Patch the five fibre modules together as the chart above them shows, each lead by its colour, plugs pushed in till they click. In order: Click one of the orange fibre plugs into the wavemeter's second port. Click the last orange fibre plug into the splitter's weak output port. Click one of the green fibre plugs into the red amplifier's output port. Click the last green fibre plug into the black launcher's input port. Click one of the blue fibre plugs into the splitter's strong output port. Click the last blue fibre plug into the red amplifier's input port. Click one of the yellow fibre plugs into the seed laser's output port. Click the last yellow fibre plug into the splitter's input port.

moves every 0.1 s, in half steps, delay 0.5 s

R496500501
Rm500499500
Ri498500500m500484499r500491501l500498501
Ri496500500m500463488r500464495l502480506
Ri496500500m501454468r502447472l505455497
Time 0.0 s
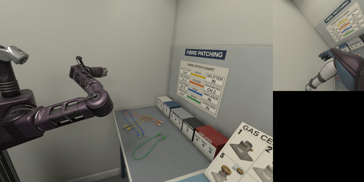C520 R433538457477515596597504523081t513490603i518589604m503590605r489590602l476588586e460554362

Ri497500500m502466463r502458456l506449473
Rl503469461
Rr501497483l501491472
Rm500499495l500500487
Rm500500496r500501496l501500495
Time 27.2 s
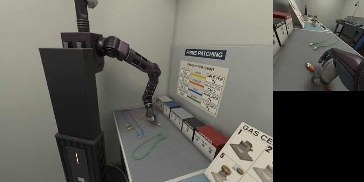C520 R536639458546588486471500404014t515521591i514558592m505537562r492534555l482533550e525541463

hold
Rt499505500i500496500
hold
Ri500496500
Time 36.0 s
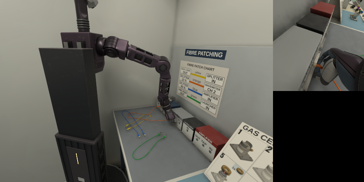C520 R568635456534586539520534408001t514529590i517548593m506538553r491537547l482535543e535527444

Rm500499504l500500502
R498498498r500500502l500500501
Rm500500502
Rl501500501
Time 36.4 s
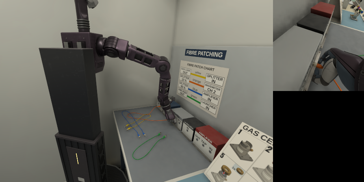C520 R568635457534585539520534408011t514523590i515555592m506537555r491535548l482534544e535528444

Rr500500502
Rl500500501
hold
R491492496t500499500i500501500
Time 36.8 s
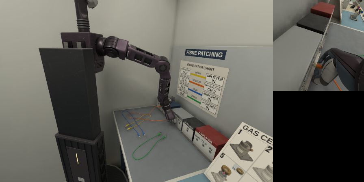C520 R568635456534585539520534408013t514522591i514557592m506536561r491534552l481534548e535528444

R479480488
R468470482
R461468479
R446470474
R425474468500498500500
R421480462497488496500
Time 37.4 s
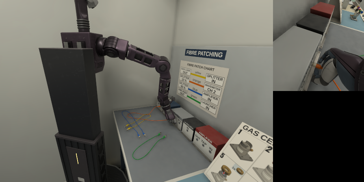C520 R568634456534585539520534408013t514522590i514557592m506537562r491534555l482533550e535527443

R437488457493476493500
R455494456488468492500
R467496455486466492500
R474496458488466492500
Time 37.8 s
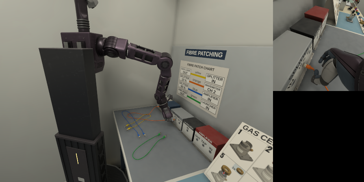C520 R562629452534585539520534408014t514521590i514558592m506537562r491534555l482533550e537521437

R474496458488464492500e495512485
R472498459488464490500e493518487
R473502456490464488500e492524491
R472506459491464487500e491530494
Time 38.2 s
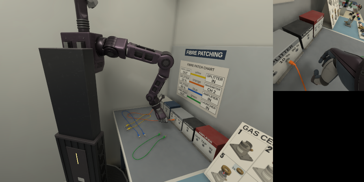C520 R547625443532586540535529411014t514521590i514558592m506537562r491534555l482533550e537520432

R474508460491464487500e488534490
R474508460493466487500e485538487
R474508458493466487500e483538485
R477518466493468487500e479544484
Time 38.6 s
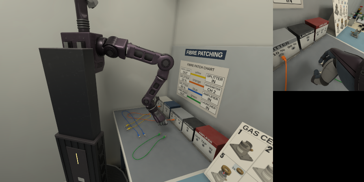C520 R542625435527587540555520419014t514521590i514558592m506537562r491534555l482533550e536522430

R483534477494472489500e475548486
R493546493497480493500e476548490
R500550510e479540498
R505540515
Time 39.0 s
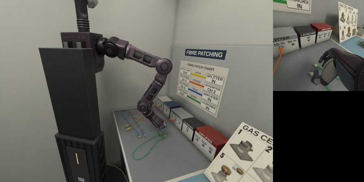C520 R536626425524588542577508437014t514521590i514558592m506537562r491534555l482533550e533529428

R502520510
hold
hold
hold
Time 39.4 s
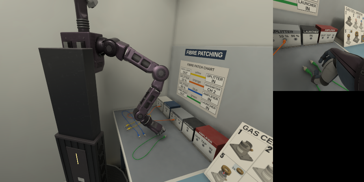C520 R533633420522587543589500454014t514521590i514558592m506537562r491534555l482533550e528539425

hold
hold
R501500504
hold
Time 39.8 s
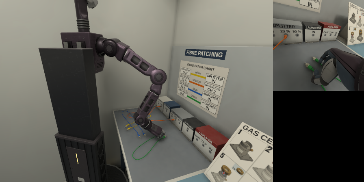C520 R533638422522587543589500454014t514521590i514558592m506537562r491534555l482533550e526543425

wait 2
R505510517498502500500t500502499i500498499l501499500
R512520530t500505498i501495498m500500498r500500499l501500499
R510524531t500502500i500498500m499500500r500499500l501500500
R506522519t500504499i500496499m500500499r500500499l500500499
R502522512t500498501i500502501m500500501r500500501l500500501
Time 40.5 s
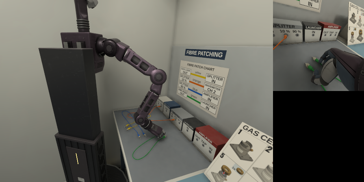C520 R534638422522587543589500454014t514521590i514558592m506537562r491534555l482533550e526543426

R503520506t500498501
R500514502
hold
hold
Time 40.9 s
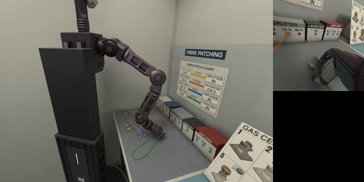C520 R535641425523588542589500454010t514524589i515555590m506537562r491534555l482533549e526544427

Rt499504501i500496501
hold
Ri500496500
Rt499503500i500495500
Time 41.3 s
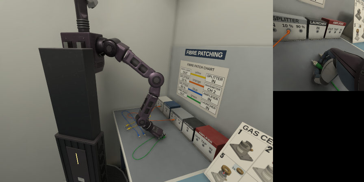C520 R536646427523588542589500454011t515523590i515556591m505537562r491534556l482533550e524547428

Ri500495500
hold
Rt499499500i500499500
Rt500503498i501496498m500500499r500500498l500500499
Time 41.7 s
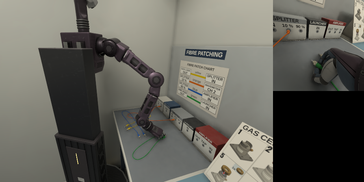C520 R536645427523588542589500454007t515525590i515553591m505537562r491534556l482533550e524547428

Rt500507497i501493497m500500497l500500498
Rt500508497i501492496r500500497l501500498
Rm500500497l501500498
Rm500500497r500500498l501500498
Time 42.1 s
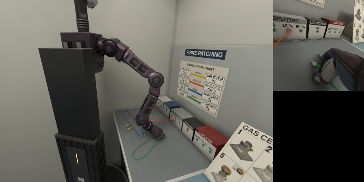C520 R536646427523588542589500454003t515527590i515549591m505537562r491534556l482533550e524547428

Rr500500498l500500498
Rm500500497r500500498l500500498
hold
Rm500500498r500500498l500501498
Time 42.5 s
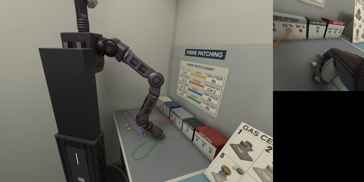C520 R536646427523588542589500454002t515528589i516547590m505537560r491534554l482533549e524547428

R498488502m500500498r500500498
R498464502
R505444495500504500500t500506498i501494498m500501498r500501498l500501499
R513438485500512502500t501505498i501495498l500501499
R525446473503522504500t501506498i501494497l500501499
R537462460505530505500t501505498r500501499
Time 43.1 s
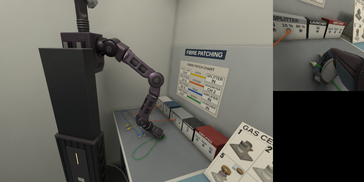C520 R536646427523588542589500454001t515529589i516547590m506537555r492534550l482534545e524547428

R544476455505536505500t501502499i501497498
R548480452505538505500m500500501r500501500
R547484450505538503500r500501501l501499501
R547490450503538504500
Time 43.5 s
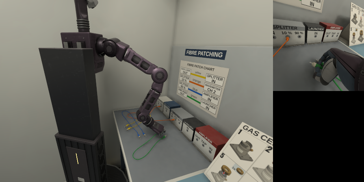C520 R538636426524588541587500450002t514529590i515547591m506538553r492534548l482535543e529539427

R548498452505538505500
R548506452505538505500t500504499m500500501
R548512452505538503500i500496498
R548512452505538503500t501505498i501495498m500500499
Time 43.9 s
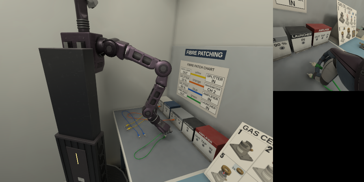C520 R547630417530587538572506431002t515528590i516547591m506538553r492535547l482535543e532529424

R554514461505532503500t501506497i501494497r500500499l500501499
R561516476502524502500t501507497
R560514493502514500500t501508497i501493496
R556512504500506500500
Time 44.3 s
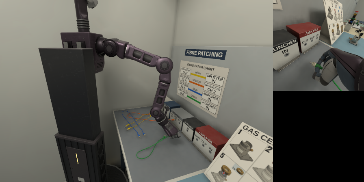C520 R557630406537587532551510415002t515528590i516547591m506538554r492536548l482534544e533526423

R540508509i501492496
R520502508t501505498i500494497
R503498504t501503499i500496498
Rm500500501
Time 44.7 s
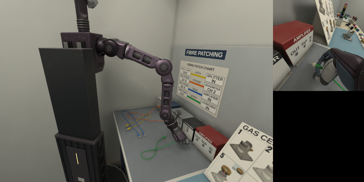C520 R569633397542587526530514406002t515528589i516547591m506538553r492536548l482535543e532529423

Rr499500501l500499501
hold
hold
R507498505500496502500
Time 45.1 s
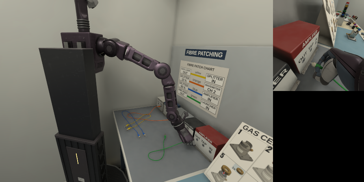C520 R578635398542587525527515405001t515529590i515547591m506538553r492536547l482535543e531533425

R516496507500494502500
R518496507500496502500
R514498508500498502500
R511498506
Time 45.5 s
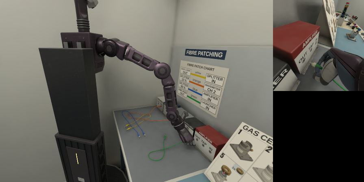C520 R578635398542587525527514405002t515528590i515547591m506538554r491536548l482535544e531533425

R509498504
hold
hold
Rt502505499i501495498
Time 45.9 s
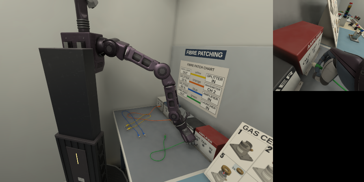C520 R581635399540588527530515406002t515528590i515547591m506538554r491536548l482534544e531534425

Rt502504499i501496498
hold
R501498504t502510496i502491495m500499501
R505498503t503517490i504484489
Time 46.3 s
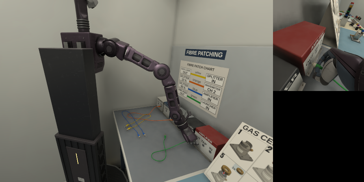C520 R582635400540588527530515406002t515528590i515547591m506538554r491536548l482534544e530535425

R507498505t504524483i505478481
R510498508t504526481i505476478m500501499r500500499
R508496509t505526481l500501499
hold
